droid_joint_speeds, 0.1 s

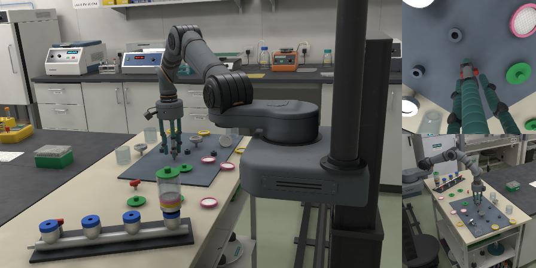R joints 2 46 58 73 -14 56 27, 529 -345 44, 1 0 -100, -100 0 -1, 40. Torso joints 770. Base. Camera -25 944 564, 30 -90 -31, -95 -30 -6

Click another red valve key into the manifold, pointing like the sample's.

[0.00, 0.00, 0.00, 0.00, 0.00, 0.00, 0.00, 0.92, 0.000, 0.000, 0.000, 0.00]
